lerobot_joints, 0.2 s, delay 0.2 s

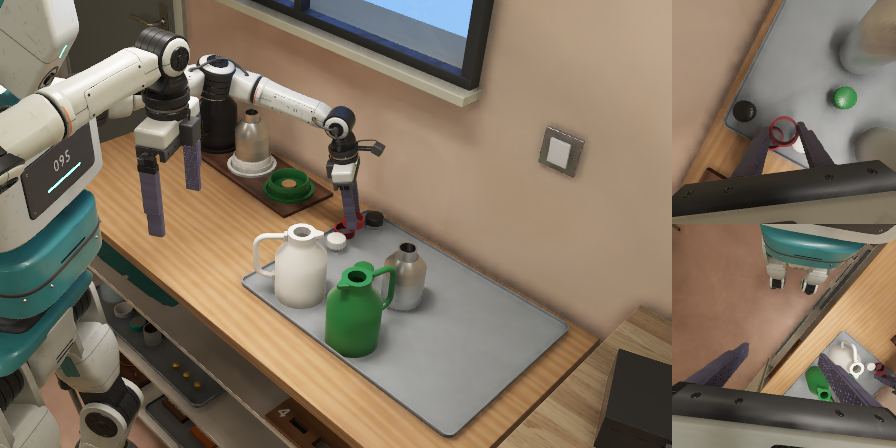R joints 135 17 -99 90 -47 95 -108, 371 -34 434, 0 0 -100, 0 100 0, 128. L joints 79 60 -93 61 -90 66 7, 556 524 81, 18 2 -98, 11 -99 0, 51. Torso joints 393. Base. Camera 836 -930 1107, -18 80 -58, 97 25 5
{"right_j1.pos": 135.4, "right_j2.pos": 16.8, "right_j3.pos": -98.9, "right_j4.pos": 90.0, "right_j5.pos": -46.7, "right_j6.pos": 95.4, "right_j7.pos": -108.1, "right_grip.pos": 100, "left_j1.pos": 79.3, "left_j2.pos": 60.5, "left_j3.pos": -93.2, "left_j4.pos": 61.0, "left_j5.pos": -89.9, "left_j6.pos": 65.9, "left_j7.pos": 7.1, "left_grip.pos": 40, "t1.pos": 393.4, "forward.pos": 0.0, "left.pos": 0.0, "turn_left.pos": 0.0}

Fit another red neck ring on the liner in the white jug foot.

{"right_j1.pos": 135.4, "right_j2.pos": 16.8, "right_j3.pos": -98.9, "right_j4.pos": 90.1, "right_j5.pos": -46.8, "right_j6.pos": 95.4, "right_j7.pos": -108.1, "right_grip.pos": 100, "left_j1.pos": 81.1, "left_j2.pos": 79.1, "left_j3.pos": -91.8, "left_j4.pos": 81.3, "left_j5.pos": -91.4, "left_j6.pos": 69.1, "left_j7.pos": 8.8, "left_grip.pos": 33, "t1.pos": 393.4, "forward.pos": 0.0, "left.pos": 0.0, "turn_left.pos": 0.0}
